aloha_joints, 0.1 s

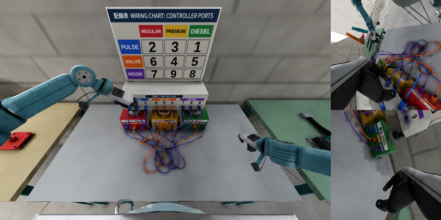R joints 74 84 -111 126 8 -51 58, 381 -409 137, 12 -40 -91, 96 29 0, 16, tips 15 25 124, 15 69 125, 6 43 74. L joints 72 50 -65 101 95 -63 -63, 501 167 289, 39 -2 -92, 16 99 4, 16, tips 16 -25 125, 15 -69 125, 7 -44 71. Torso joints 405. Base. Head 0 46. Camera 119 0 663, 69 0 -72, 0 -100 0
[1.253, 0.867, -1.140, 1.757, 1.651, -1.101, -1.105, 0.17, 0.016, -0.025, 0.125, 0.015, -0.069, 0.125, 0.007, -0.044, 0.071, 1.286, 1.457, -1.943, 2.196, 0.147, -0.884, 1.005, 0.17, 0.015, 0.025, 0.124, 0.015, 0.069, 0.125, 0.006, 0.043, 0.074, 0.405, 0.000, 0.000, 0.000, 0.000, 0.803]

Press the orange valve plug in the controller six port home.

[1.214, 1.014, -1.126, 1.969, 1.549, -1.016, -0.878, 0.17, 0.015, -0.025, 0.125, 0.015, -0.068, 0.125, 0.007, -0.044, 0.072, 1.286, 1.457, -1.943, 2.196, 0.148, -0.884, 1.005, 0.17, 0.016, 0.025, 0.124, 0.016, 0.069, 0.125, 0.006, 0.043, 0.074, 0.405, 0.000, 0.000, 0.000, 0.000, 0.802]
